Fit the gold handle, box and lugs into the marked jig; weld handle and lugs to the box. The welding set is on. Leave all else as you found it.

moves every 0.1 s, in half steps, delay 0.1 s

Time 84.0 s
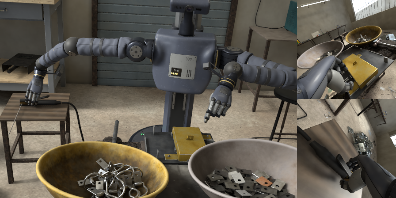C524 R351712683470595507513511401034t515522624i521571625m504571625r488572622l472574609e412621663 L562644531464592484520525595024t515481624i515426625m507456574r490460566l478461559e664618574

Rt500504500i500495500m500495500r500495500l500495500
Rt500504500i500501500m499500500r500495500l500495500
Rt500501500i500499500m500499500r500494500l500494500
Rt501513497i500492498m500496498r500496500
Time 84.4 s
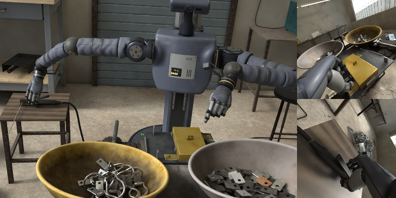C524 R351712683470595507513511401027t515525624i521567626m504567626r488565622l472568609e412622663 L562644531464592484520525595024t515481624i515426625m507456574r490460566l478461559e664618574

Rt502526491i500485495m501492497r500496499
Rt503532488i500483495m500491497r500495498
Rt504533486i499482494m500491497r501494498
hold
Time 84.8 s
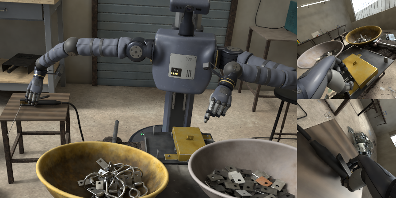C524 R351712683470595507513512401022t515528624i521565625m504565625r487563622l472564609e412622663 L562644531464592484520525595024t515481624i515426625m507456574r490460566l478461559e664618574

hold
hold
hold
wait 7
R500496500 L500496500
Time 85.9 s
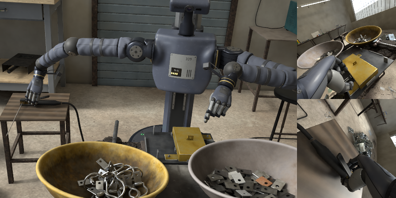C524 R351712683470595507513512402022t515528623i521565625m504565625r488563622l472564609e412622663 L562644531464592484520525595024t515481624i515426625m507456574r490460566l478461559e664618574

R500486500 L500486500e500486500
R500470500e500466498 L500472500e500470498
R500456500500502502500e498452500 L502462500e498468498
R500452500t502530487i499480492e500450500 L502456500e498464498
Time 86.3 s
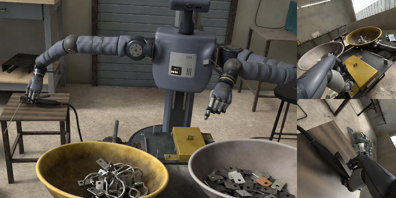C524 R351708683470595507513512401022t517529623i521566626m504565625r488562622l472564609e411618663 L562639531464592483520525595024t515481624i515426625m507456574r490460566l478461559e664615574

R500450500e500450500 L502456500e500456500
R500456500e500458500 L500462502e498460500
R500460500500500498500e502464498 L500466500e500464498
R502464500e502468498 L502470500e498470500
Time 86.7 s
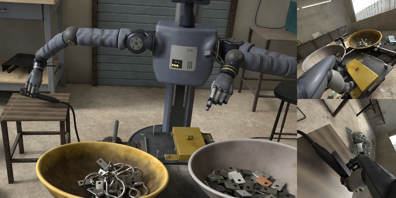C524 R351699683469595508512512401022t517529623i520567626m504565625r488560621l472564609e411608663 L562630531464592484520525595024t515481624i515426625m507456574r490460566l478461559e664606574

R502462500e500464500 L502468500e498470500
R502462500t499530488i501478492e502466502 L502468500e500466498
R500458500e502462500 L502462500e500460498
R500464500e502468500 L502468500e500466498
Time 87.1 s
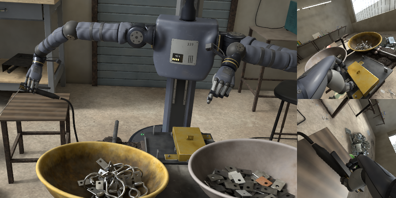C524 R351691683469595508512512401022t518529623i521567626m504565624r488560621l472564609e411601663 L562623531464592484520525595024t515481624i515426625m507456574r490460566l478461559e664599574

R502468502e502472500 L502474500e500472498
R502462500e502466498 L502468500e500466498
R500460500e502464498 L500464500e500460498
R502470500e502474498 L502474502e500466498
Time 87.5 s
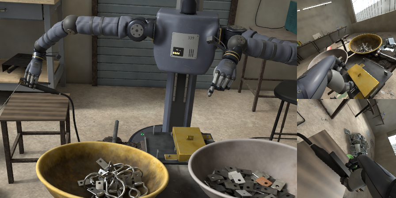C524 R351684683469595508512512401022t518529624i522567626m504565624r488560621l472564609e411594663 L562616531464592483520525595024t515481624i515426625m507456574r490460566l478461559e664592574

R502486500t498530488 L502490500
hold
R502496500
hold
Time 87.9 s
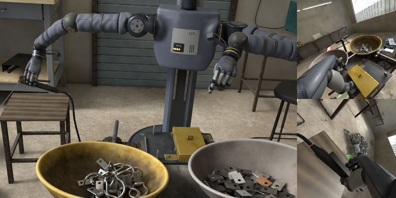C524 R351682683470595508512512401022t518529624i522566626m504565624r488560621l472564609e412591663 L562614531464592484520525595024t515481624i515426625m507456574r490460566l478461559e664588575

Rt497531487
hold
hold
hold
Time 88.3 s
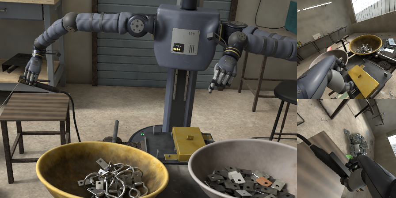C524 R351682683469595508512512401022t517529624i522566626m504565624r488560621l472564609e412591663 L562614531464592484520525595024t515481624i515426625m507456574r490460566l478461559e664588575

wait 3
Li500499500
Lt515494500i500488501m499500506r500500501
Rt496530488m501492498 Lt540473492i502467497m498490532r499500517l500501506
Lt550452477i506444482m497447550r496473548l497493530
Lt534439461i510448474m498403527r493421545l487458544
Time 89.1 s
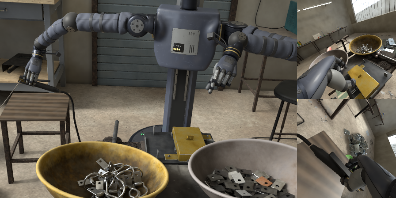C524 R351682683469595508512512401022t517529624i522566626m504565624r488560621l472564609e411591663 L562614531464592484520525595024t535472624i515411626m506456587r490461571l479461561e664588574

Lt499440457i509471480m500405492r494403512l478425522
Lt487462471m501446476r496428482l485431496
Lt491486490i502496495m501488490r500480489l495465486
Lt497498500i500505504m500503502r500497497l500487490
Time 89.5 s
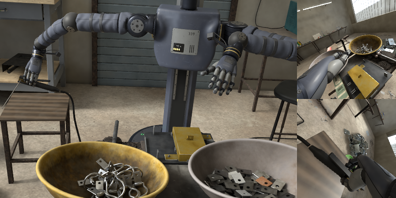C524 R351682683469595508512512401022t516528624i522566626m504565625r488561621l472564609e411591663 L562614531464592484520525595029t561399575i526361601m504350606r483361604l459387594e664588574

Lt502502501i499527513m500522513r501510506l501498498
Lt504504503i498549509m500545512r502529510l504514507
Lt504505503i498545499m501554501r503547504l507536509
Lt503504503i498529492m501539492r503544495l507540500
